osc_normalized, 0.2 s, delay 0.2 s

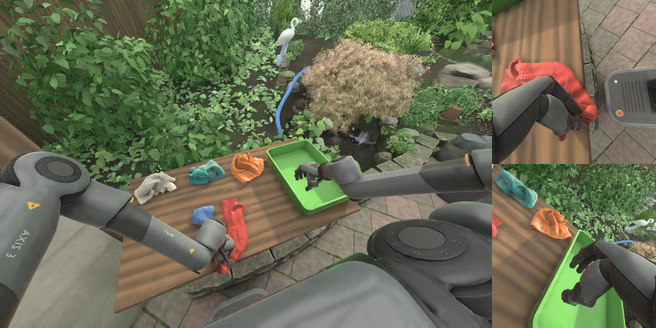R 440 -398 174, 0 0 -100, 100 0 0, 45, tips 16 16 124, 26 77 125, 6 78 125, -15 78 121. L 302 14 39, -28 45 -85, -46 71 53, 3, tips 17 -32 124, 24 -50 125, 6 -53 124, -13 -48 121. Base. Camera 125 -26 745, 64 -23 -73, -33 -94 0

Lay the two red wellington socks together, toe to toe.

[0.000, 0.000, 0.000, 0.000, 0.000, 0.000, 0.06, 0.000, 0.000, 0.000, 0.000, 0.000, 0.000, 0.000, 0.000, 0.000, 0.000, 0.000, 0.000, 0.027, -0.038, 0.005, 0.133, 0.095, 0.001, 1.00, 0.000, 0.000, 0.000, 0.000, 0.000, 0.000, 0.000, 0.000, 0.000, 0.000, 0.000, 0.000, 0.000, 0.000, 0.000]
